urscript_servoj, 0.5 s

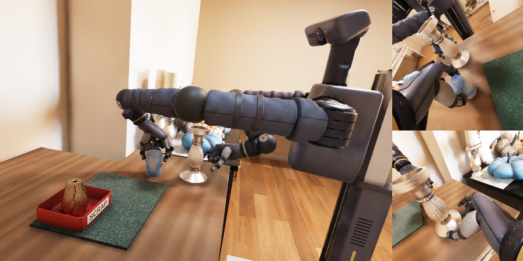R joints 87 -1 -117 127 -160 108 12, 401 91 58, 51 63 -59, 78 -63 -1, 51, tips 15 2 124, 15 92 125, 6 44 74, -10 40 66, -21 39 60. L joints 92 22 -104 47 130 -104 -124, 572 179 67, 0 0 -100, 87 49 0, 59, tips 15 -11 125, 24 -85 125, 6 -85 125, -10 -41 65, -21 -39 59. Torso joints 597. Camera 154 874 397, 35 -90 -26, -91 -39 11
servoj([1.5155, -0.0253, -2.0498, 2.2178, -2.7896, 1.8923, 0.2082]) # right
rq_move(120) # right
set_thumb([0.015, 0.002, 0.124]) # right
set_index([0.015, 0.092, 0.125]) # right
set_middle([0.006, 0.044, 0.074]) # right
set_ring([-0.010, 0.040, 0.066]) # right
set_little([-0.021, 0.039, 0.060]) # right
servoj([1.6043, 0.3755, -1.8100, 0.8268, 2.2743, -1.8105, -2.1729]) # left
rq_move(98) # left
set_thumb([0.015, -0.011, 0.125]) # left
set_index([0.024, -0.085, 0.125]) # left
set_middle([0.006, -0.085, 0.125]) # left
set_ring([-0.010, -0.041, 0.065]) # left
set_little([-0.021, -0.039, 0.059]) # left
set_torso([0.597])

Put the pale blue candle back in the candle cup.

rq_move(119) # right
set_index([0.016, 0.092, 0.125]) # right
set_ring([-0.010, 0.040, 0.067]) # right
servoj([1.6034, 0.3753, -1.8094, 0.8266, 2.2732, -1.8101, -2.1731]) # left
rq_move(115) # left
set_index([0.024, -0.077, 0.125]) # left
set_middle([0.006, -0.078, 0.125]) # left
set_ring([-0.010, -0.041, 0.066]) # left
set_little([-0.021, -0.039, 0.060]) # left
